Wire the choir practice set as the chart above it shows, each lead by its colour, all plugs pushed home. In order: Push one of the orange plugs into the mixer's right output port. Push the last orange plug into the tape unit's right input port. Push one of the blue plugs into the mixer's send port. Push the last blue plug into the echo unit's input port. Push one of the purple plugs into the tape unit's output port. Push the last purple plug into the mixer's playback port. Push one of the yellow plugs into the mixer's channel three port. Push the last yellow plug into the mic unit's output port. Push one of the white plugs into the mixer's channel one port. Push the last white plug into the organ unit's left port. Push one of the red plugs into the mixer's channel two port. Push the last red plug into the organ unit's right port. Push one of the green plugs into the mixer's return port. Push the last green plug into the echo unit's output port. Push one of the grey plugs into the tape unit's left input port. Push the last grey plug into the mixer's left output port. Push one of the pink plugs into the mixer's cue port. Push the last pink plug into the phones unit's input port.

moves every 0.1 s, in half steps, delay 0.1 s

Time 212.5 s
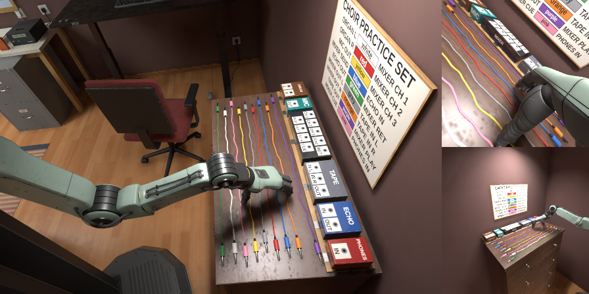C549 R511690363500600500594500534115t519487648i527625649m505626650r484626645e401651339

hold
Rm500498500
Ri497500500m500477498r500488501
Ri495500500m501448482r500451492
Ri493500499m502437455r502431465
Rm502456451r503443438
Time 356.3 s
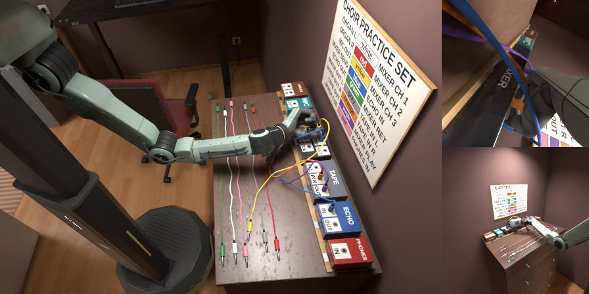C549 R569679420597524495506499600005t523539628i524574630m508551587r487548578e428671404

R494488503m500502503
R486482506i499504501m500501502
R476478508t499500501
R465466507t499502500
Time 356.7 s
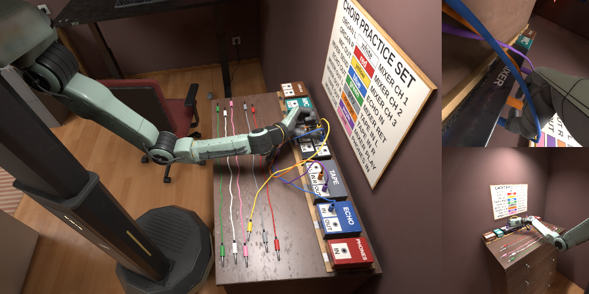C549 R568677420597524495506499600013t523533629i523578630m508553590r487548579e427671404

R461452506i500502500
R462442503t500503499i500501500
R468430497502504501500i499501500
R467422481502510501500t500501500
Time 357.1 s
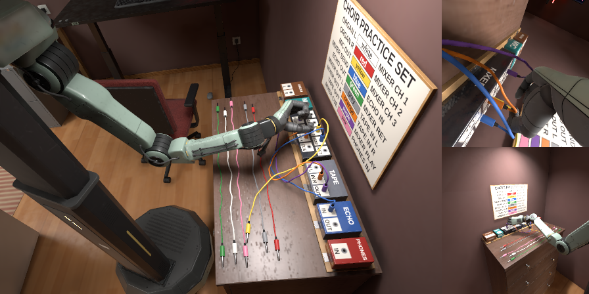C549 R561668421597523494506499600011t522535629i524578631m508553590r487548580e423674404

R469422464502518501500i500498500
R473432448503526504500
R473444439503530504500
R468458431504534502500
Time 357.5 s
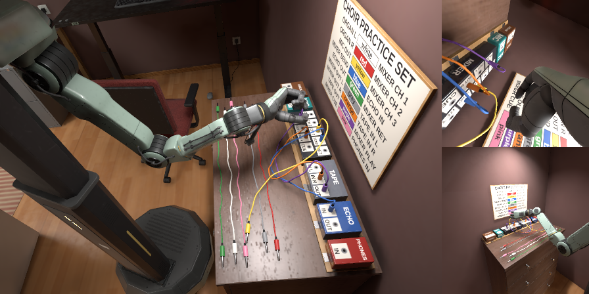C549 R554652413595525482519498598010t522536629i523578631m508553590r487548580e421675404

R464474427505538503500
R459488427506538505500
R455500427506538505500
R452512428507538504500
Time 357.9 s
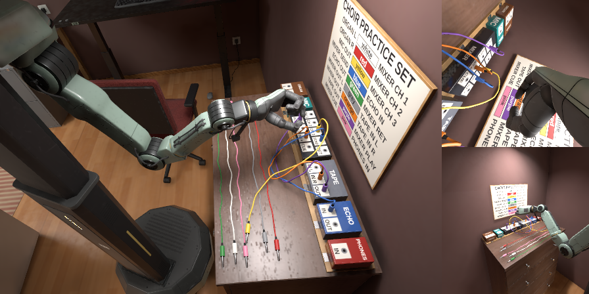C549 R545646396586530459544495590010t522536629i523577631m508553590r487548580e416677403

R449516428507538504500
R448522430508538506500
R447526432508538506500
R449528433508538506500
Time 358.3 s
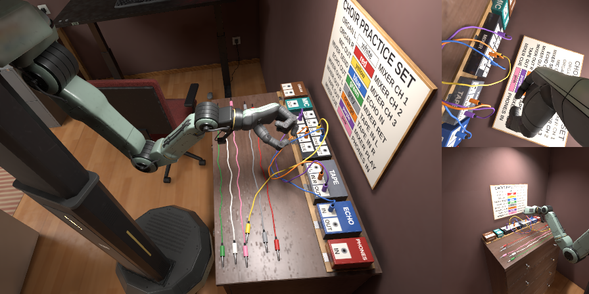C549 R534649380571536439567492573010t522536629i523577631m508553590r487548580e409681404

R451530434508538506500
R452530437508538506500
R451532438508538506500
R454532440508538506500
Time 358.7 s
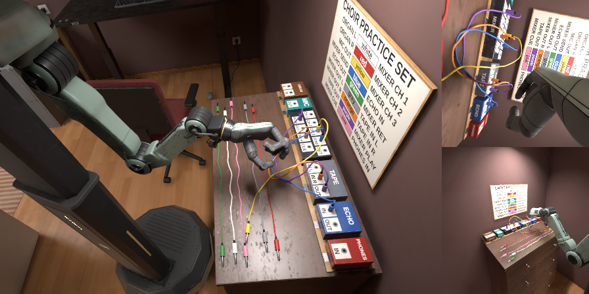C549 R522656364550544425585491551010t522536629i523577631m508553590r487548580e403683404

R459532445505538507500
R462534448505538507500
R462534451506538505500
R463536454506538505500
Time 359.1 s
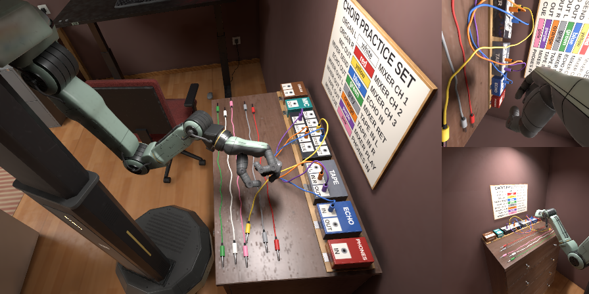C549 R511663351525550417597493525010t522536629i523577631m508553590r487548580e401684405

R464540456506538505500
R467550460506538505500
R470558462503536506500
R478562473502526505500
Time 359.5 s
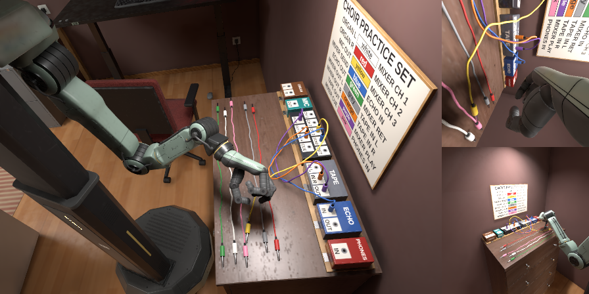C549 R502672341499555416600496496010t522536629i523577631m508553590r487548580e401684405

R488560485503516504500
R495538493
R498512499500502500500
hold
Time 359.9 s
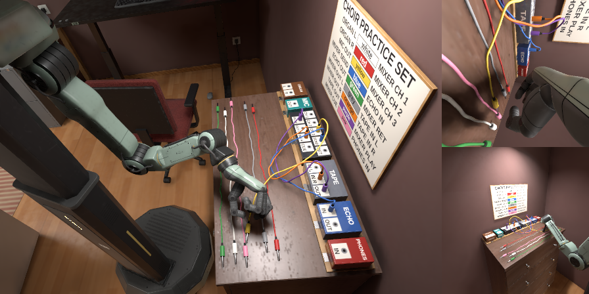C549 R498684337486556418598498482010t522536629i523577631m508553590r487548580e399684405

hold
R497516496500496500500i500498500
R492532494500490500500t500499500i500499500
R490540493500490500500t501504498i501495498m500500498r500500499
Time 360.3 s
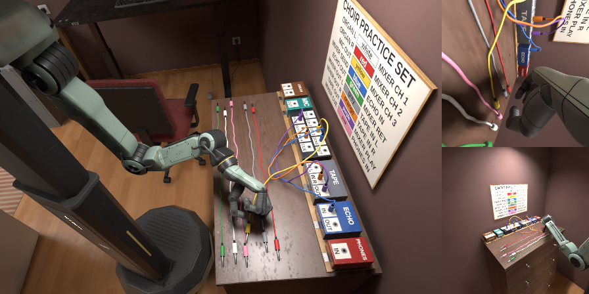C549 R498685337487556418598498483009t522536629i523577631m508553590r487548580e398684405

R492540494500492500500t500501500i500498500m499500500r500500501
R496536498i500499500m500500501r500500501
R500526500t500505498i501495498m500500499r500500498
R500516500t500499500i500499500m500500501r500500499
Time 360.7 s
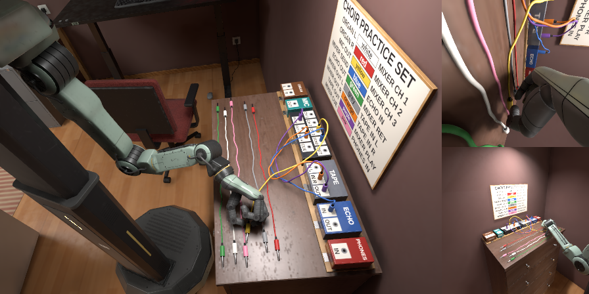C549 R496694336491556418599498489006t522538629i524574630m508552589r487548580e392686406

R500510500t500499500i500499500m500500501
R498506499t500499501i500502501m500500501r500500501
Rt500500501r500500501
hold
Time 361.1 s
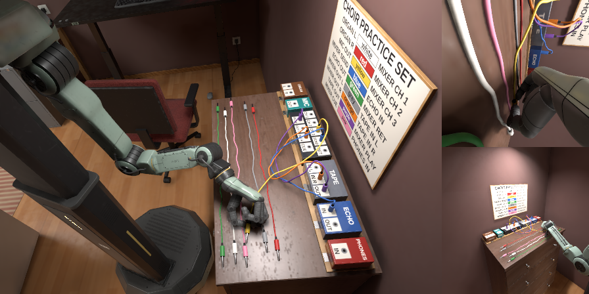C549 R496696336492556418599498489004t522539628i524572630m508552590r487548579e392686406

R500502500t501499502
Rt501501501i500499500
Rt501504501i500496501
hold
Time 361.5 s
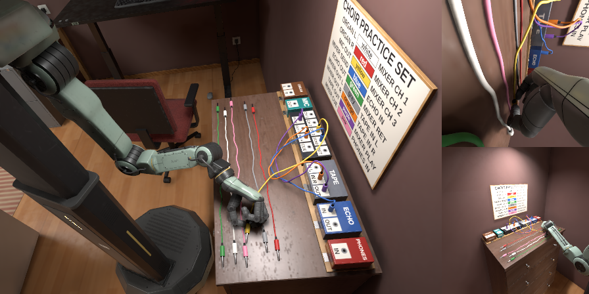C549 R496696336491556418599498489004t522540628i524573630m508552590r487548580e392686406

Rt500504500i500495500
Rt501503498i500496498m500500499
Rt502511494i502488493m500500497r500501497
Rt504519490i504482489m500500496r500500496
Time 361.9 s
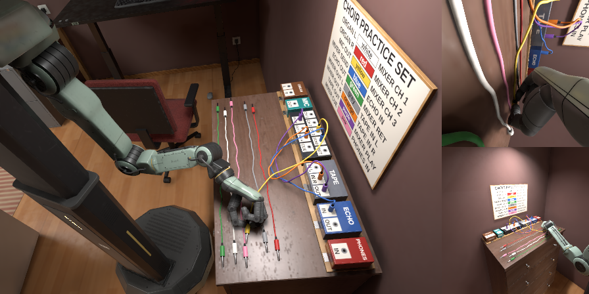C549 R496696336492556418599498489000t521542629i524570631m508552590r487548580e392686406

Rt504521489i504481488m500500496
Rm500500496r500500497
Rt504521488i504480488m500500496r500500497
Rm500500496r500500497
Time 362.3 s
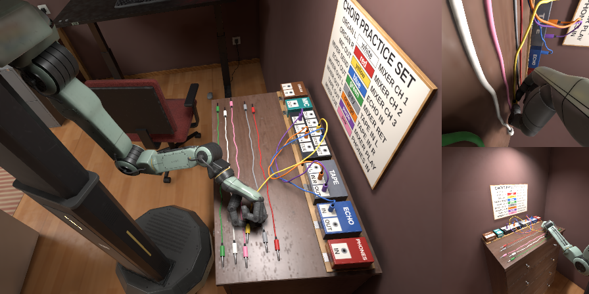C549 R496696336492556418599498489000t521543629i525569631m508552584r487548575e392686406

Rm500500496r500501497
Ri504479487m500500496r500501497
hold
R498494499t504522488m500501497r500501497
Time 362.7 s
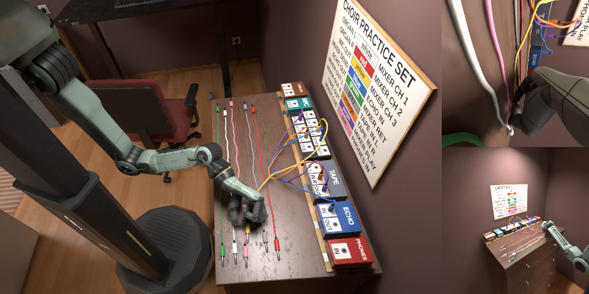C549 R496696336492556418599498489000t521543629i525569631m508552579r487549571e392686406

R500480500
R503458504501500498500
R508440511503502495500t505522487m500501499r499502499
R517428529506510488500
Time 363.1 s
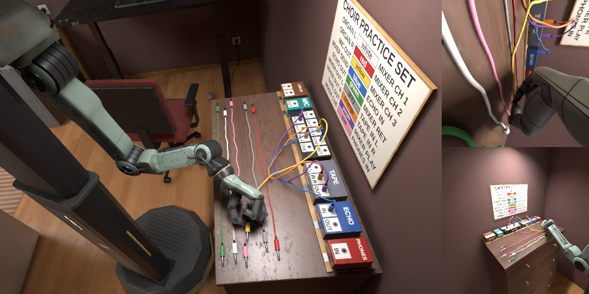C549 R497692336492556418599498489000t520543629i524569632m508553576r487550568e393686405

R528420546512516481500
R536428557515518476500
R539440563516518474500
R540450566517520475500
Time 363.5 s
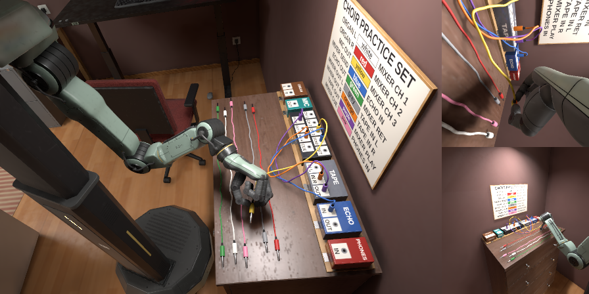C549 R502676346492564424597486478000t521543629i524569631m508554576r486552568e403683406

R539456568518520473500
R540460570518518473500
R544462572519518476500
R544460575521518477500
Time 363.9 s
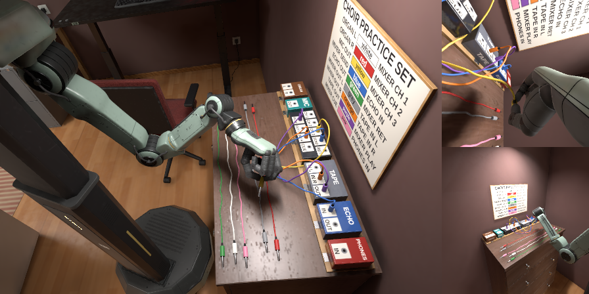C549 R511666361496575434588471462000t521543629i524569631m508554576r486552568e414679410

R544460579521518477500
R545462582524516476500
R546460585524516476500
R544458584523516478500
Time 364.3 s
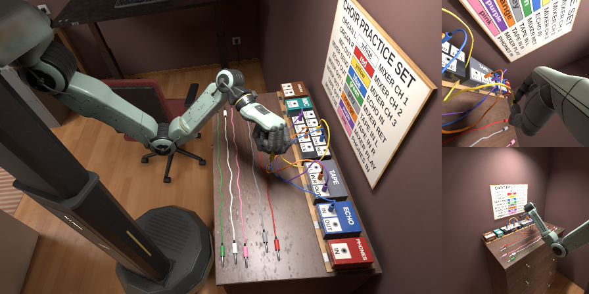C549 R521658380503585448575464445000t521543629i524569631m508554576r486552568e427672417

R542456583522514480500
R541454582522514480500
R539450581520514479500
R539450581520514479500
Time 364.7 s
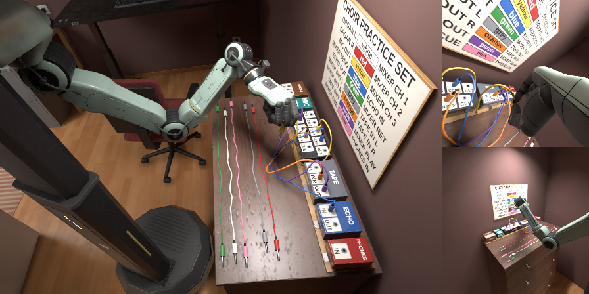C549 R531649399512592462561463430000t521543629i524569631m508554576r486552568e438662426

R538452583523512478500
R535456584523512478500
R533464585523514478500
R530478581524514481500
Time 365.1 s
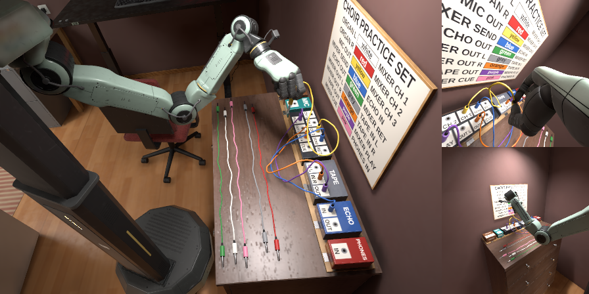C549 R540638418524594475547466419000t521543629i524569631m508554576r486552568e446651435

R528492576523512482500
R524508571523510482500
R521524567523510482500
R520538562522508484500
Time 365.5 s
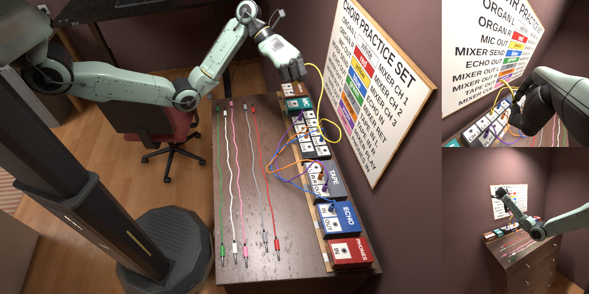C549 R547636436535593489534476409000t521543629i524569631m508554576r486552568e449644443

R517550558522508484500
R514564555523508487500
R513572554523506487500
R513582549520506488500
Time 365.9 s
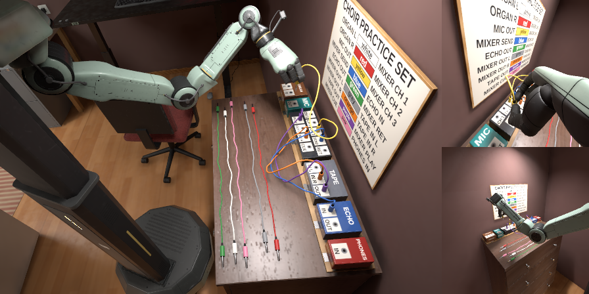C549 R551647450545589501525488404000t521543629i524569631m508554576r486552568e446646447

R510588541517506489500
R507580531513504493500
R502564517507502495500
R500534504504500497500
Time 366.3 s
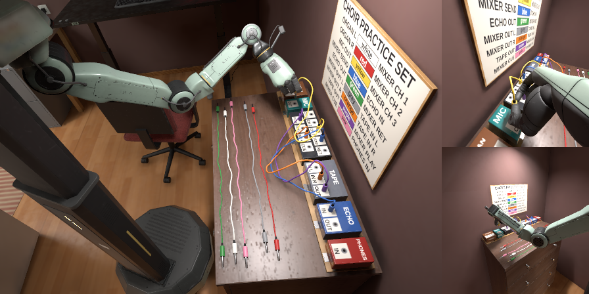C549 R554666460552585510520499402000t521543629i524569631m508554576r486552568e442650447

R498510499
hold
hold
R500504500
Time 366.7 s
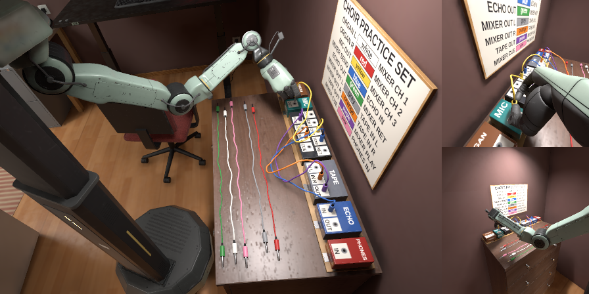C549 R554670461553584511520500402000t521543629i524569631m508554576r486552568e441652447

R500510500501500498500
R500514500
R500512500
R499510502
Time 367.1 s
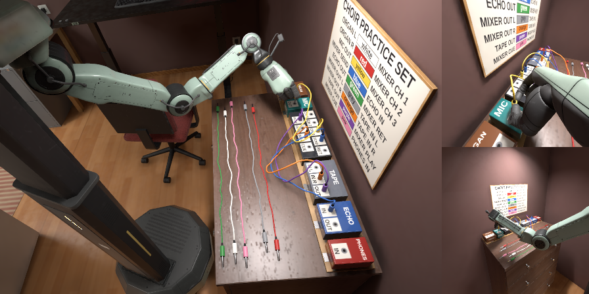C549 R554672461554584511520500402000t521543629i524569631m508554576r486552568e440653447

R499512502
R500510500
R500508500
hold
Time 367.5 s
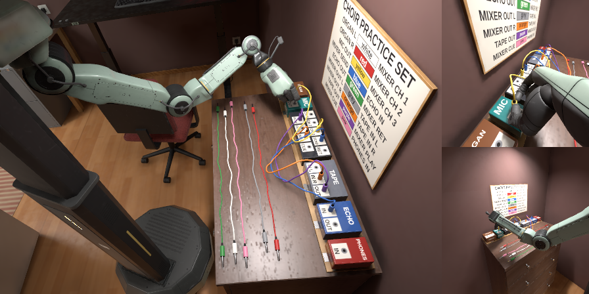C549 R554675461554584511520500402000t521543629i524569631m508554576r486552568e440653446

hold
hold
R500504500
R500508500
R500510500
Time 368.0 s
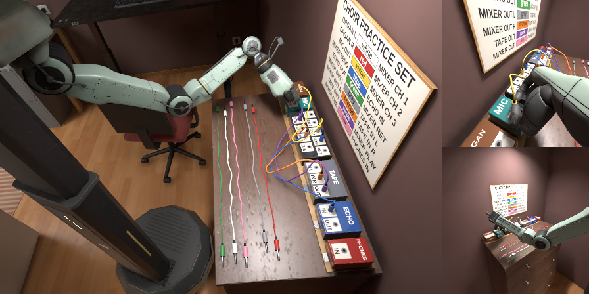C549 R554675461554583511520500402000t521543629i524569631m508554576r486552568e439654446

R500512500
R500514500
R499516502
R502514501
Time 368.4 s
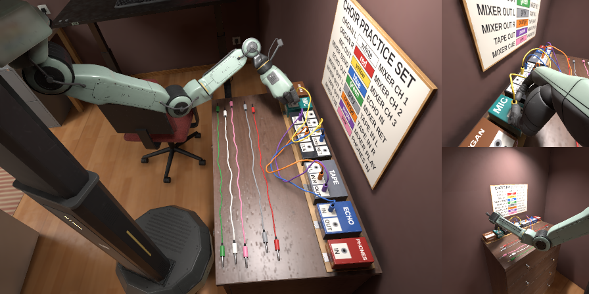C549 R554677461554583511520500402000t521543629i524569631m508554576r486552568e439654446

R500512500
R500516500
R502520501
R502522501
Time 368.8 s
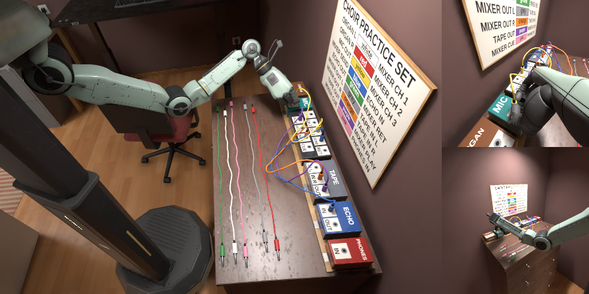C549 R554678461554583512520500402000t521543629i524569631m508554576r486552568e439654446

R502526501501500503500
R504528502
R504530502
R504534502
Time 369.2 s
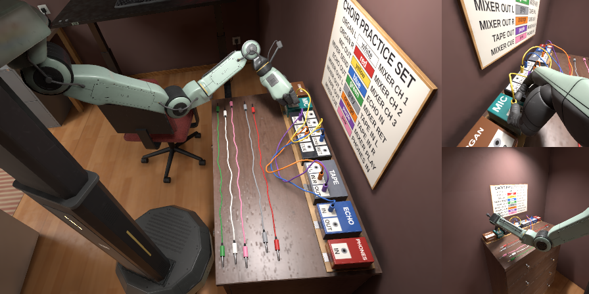C549 R554679461555583512520501402000t523542629i524569631m508554576r486552568e439655446

R505530503
R505526503
R505526503
hold
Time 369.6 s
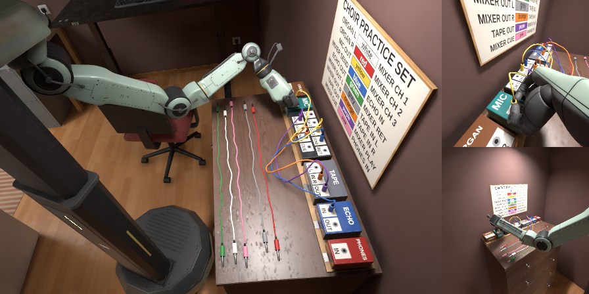C549 R554681461555583512520501402000t523542629i524569631m508554576r486552568e438655446

hold
R505518503t501512495i502489495
R505512503t500500501i500499500
R505506503t500499500i500501500
R505500503
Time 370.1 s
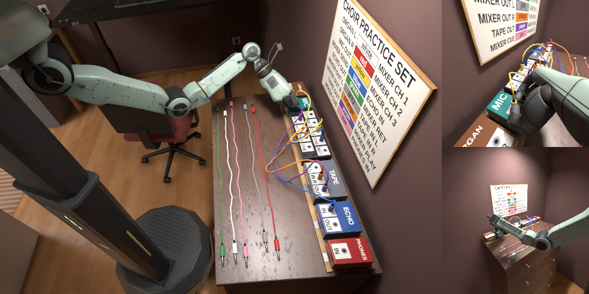C549 R554681461554583512520501402000t522542629i524569631m508554576r486552568e438655446

R504494502t500498500i500501500
Ri500501500
R497492501t501495499i500505499m500500501r500500501
R494490499t500494500i499507499m500499506r500498505
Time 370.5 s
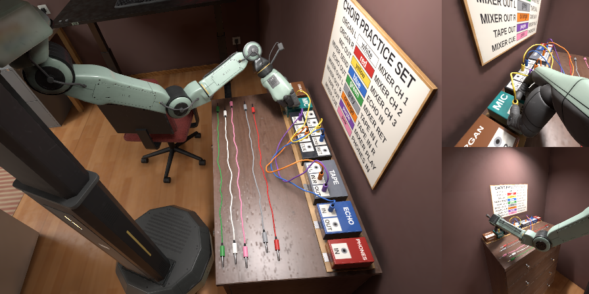C549 R554680461554584512520501402004t522540629i524571631m508554576r486552568e439655446

R486486497t500496500m500499507r500499506
R478480495t500499500i500502500m500500507r500499506
R470468493t500501500m500500507r501499506
R463456492i500499500m500499506r501498505
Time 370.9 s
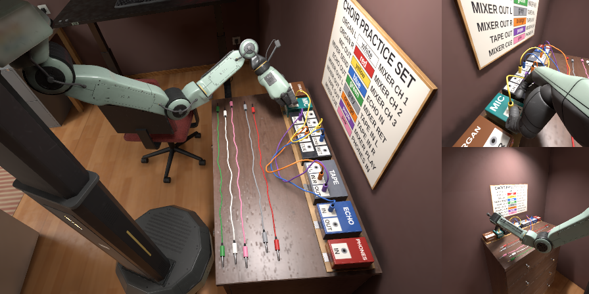C549 R550676460554584512520501402011t522535628i524578631m508553584r486551575e437656445

R467448494m500499504r500498504
R472442497499496502500r500499502
R470432500499486502500m500500501
R465426502498478504500
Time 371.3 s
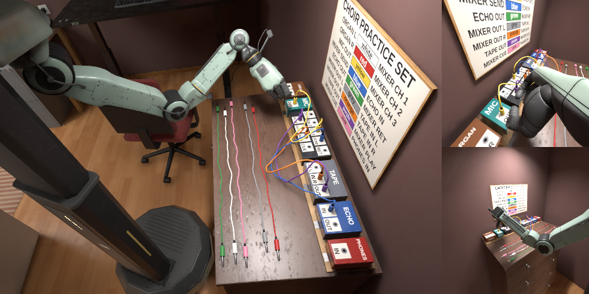C549 R543664459553584514523501403009t522536629i523577631m508552589r486548579e435658445

R463442506495470504500
R464460508495466504500
R461480509495464504500
R458494507495464506500
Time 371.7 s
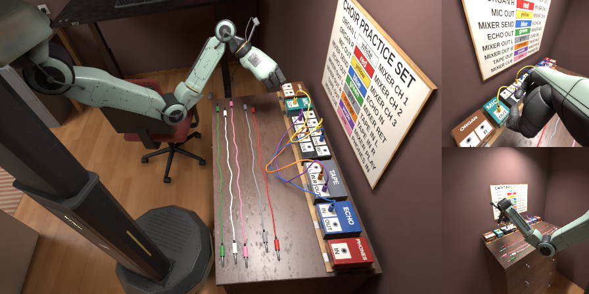C549 R535652461547586523545499411009t522536629i523577631m508552589r487548580e433661444

R451506504495464506500
R444516503493464505500
R438524502491464504500
R436530501490464506500
